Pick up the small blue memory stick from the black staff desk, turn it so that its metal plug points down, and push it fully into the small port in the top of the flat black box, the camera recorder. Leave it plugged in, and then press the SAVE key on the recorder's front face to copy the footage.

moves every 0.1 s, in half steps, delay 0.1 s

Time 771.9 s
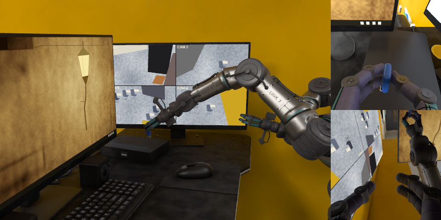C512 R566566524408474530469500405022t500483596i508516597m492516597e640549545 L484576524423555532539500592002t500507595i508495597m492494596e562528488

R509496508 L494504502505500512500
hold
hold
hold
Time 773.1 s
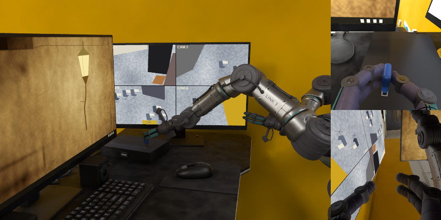C512 R569566527408474530469500405022t500483596i508516597m492516597e643548547 L483582524417545533538502593002t500508595i508495597m492494596e560531489

hold
hold
L502502499
L502508499
L502510499
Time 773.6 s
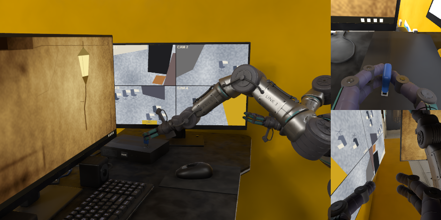C512 R569566527408474530469500405022t500483596i508516597m492516597e643548547 L484583524417545532537502593002t500508595i508495597m492494596e560532490

L502508499
L500508500
L500510500
hold
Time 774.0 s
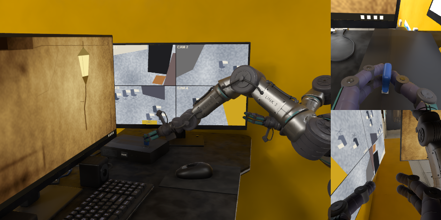C512 R569566527408474530469500405022t500483596i508516597m492516597e643548547 L484584523416544533537502593002t500508595i508495597m492494596e560532490

L502510499
L500512500
hold
hold
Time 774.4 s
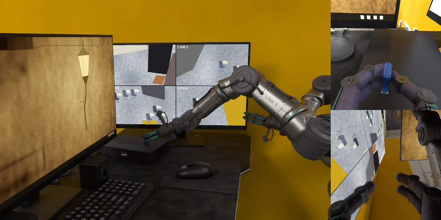C512 R569566527408474530469500405022t500483596i508516597m492516597e643548547 L484584524416544533537502593001t500507595i508495597m492494596e560533490

hold
L502512499
hold
hold
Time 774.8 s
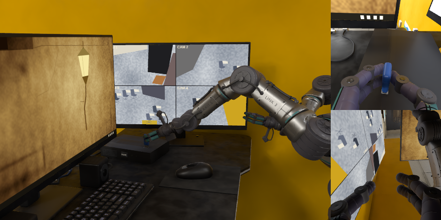C512 R569566527408474530469500405022t500483596i508516597m492516597e643548547 L484584524416544533537502593001t500507595i508495597m492494596e560533490

Lt500475482m500523484
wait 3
L500514500
hold
hold
L502512499
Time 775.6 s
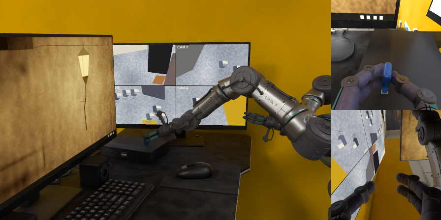C512 R569566527408474530469500405022t500483596i508516597m492516597e643548547 L484584524416543533537502593001t500508595i508495596m492494596e560533490

hold
hold
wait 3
L500514500
L500516500
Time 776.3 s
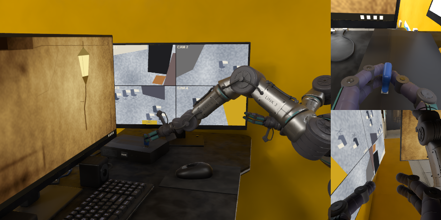C512 R569566527408474530469500405022t500483596i508516597m492516597e643548547 L484584524416543533537502593001t500508595i508495596m492494596e560533490

L499518498
L502518499
L502520499t500474479i500523485m500522486
hold
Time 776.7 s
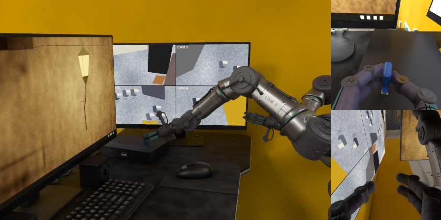C512 R569565527408474530469500405022t500483596i508516597m492516597e643548547 L484584524416543533537502593001t500508595i508495596m492495596e560533490

hold
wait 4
L502522499
hold
hold
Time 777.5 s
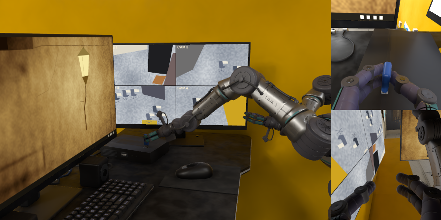C512 R569565527408474530469500405022t500483596i508516597m492516597e643548547 L484584524416543533537502593001t500507595i508495597m492494596e559533490

L499504498499500498500
L499506498499500496500
L500504500
L502498499
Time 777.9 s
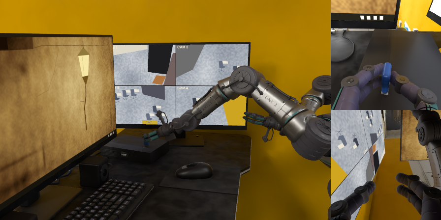C512 R569566527408474530469500405022t500483596i508516597m492516597e643548547 L483584524416544533537501593001t500507595i508494597m492494596e560533490

L502496499499500498500
L500494500
L500494500
hold
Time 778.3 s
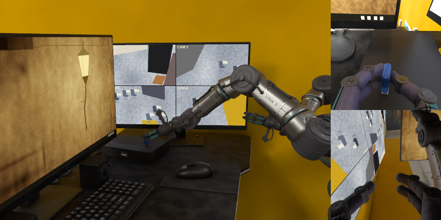C512 R569566527408474530469500405022t500483596i508516597m492516597e643548547 L484583523417545533537502593001t500507595i508494597m492494596e560532490

hold
L500498500498498501500
L501498502498494501500
L501498502498494501500
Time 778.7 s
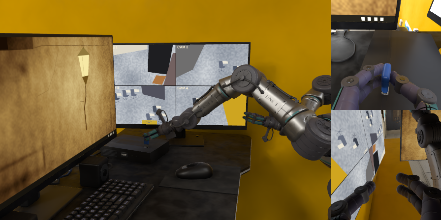C512 R569566527408474530469500405022t500483596i508516597m492516597e643548547 L484583523416544531536503593001t500507595i508494597m492494596e561532490

L500498503500496503500
hold
hold
hold
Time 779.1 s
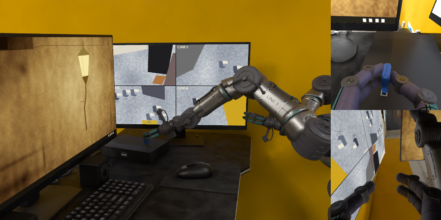C512 R569566527408474530469500405022t500483596i508516597m492516597e643548547 L484583524415543529534503594001t500507594i508494597m492494596e563533493

L502500499498500501500
L502500499500498503500
L502500499500498503500
hold
L500502500
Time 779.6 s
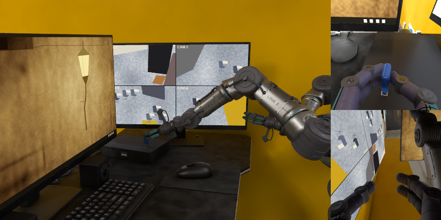C512 R569566527408474530469500405022t500483596i508516597m492516597e643548547 L484583524414542528533504594001t500507594i508494597m492494596e563534494

L500504500
hold
L502502499
L502504499
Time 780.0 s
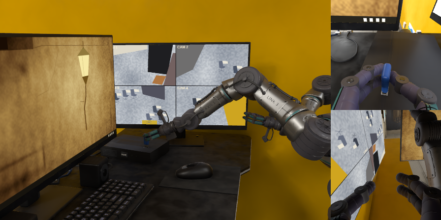C512 R569566527408474530469500405022t500483596i508516597m492516597e643548547 L484583524414542528533504594001t500507594i508494597m492494596e563534494

hold
L500504500
hold
L500504500t500475481i500524484m500523485
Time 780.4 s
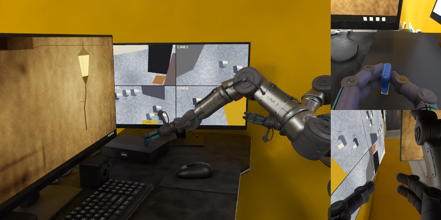C512 R569566527408474530469500405022t500483596i508516597m492516597e643548547 L484584524414542528533504594001t500507594i508494597m492494596e563534494

hold
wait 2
L500506500
L500504500
L502502499
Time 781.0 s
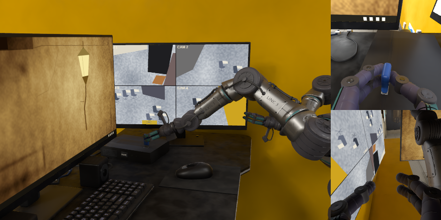C512 R569566527408474530469500405022t500483596i508516597m492516597e643548547 L484584524414542528533504594001t500507594i508494597m492494596e563535494

hold
L499502498
L497500500
hold
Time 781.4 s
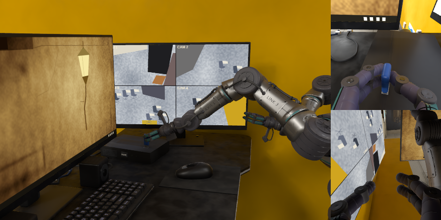C512 R569566527408474530469500405022t500483596i508516597m492516597e643548547 L484584524414542528533504594001t500507594i508494597m492494596e563534494

L500498503
hold
L501500502
L501502502
